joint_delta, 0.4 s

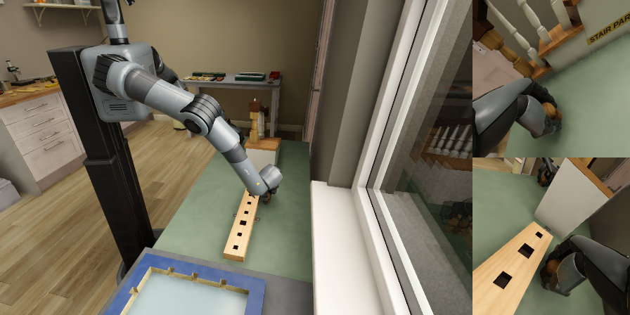R joints 68 39 -131 60 27 28 52, 575 -164 23, -1 1 -100, 32 95 0, 24, tips 17 25 123, 25 66 125, 6 66 125, -13 41 58. L joints 5 66 -53 91 8 -19 66, 485 383 23, 1 0 -100, -100 7 -1, 23, tips 17 -24 124, 25 -63 125, 6 -65 124, -13 -41 58. Torso joints 755. Base. Camera 391 -958 703, 6 86 -50, 100 -8 -2

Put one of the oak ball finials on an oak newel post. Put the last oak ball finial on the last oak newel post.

R573578507639476436526486t501510498i500495499m500494498r500500500 L530590475585537479531485t501492498i500504499m500504499r500500500 T501 B500500500
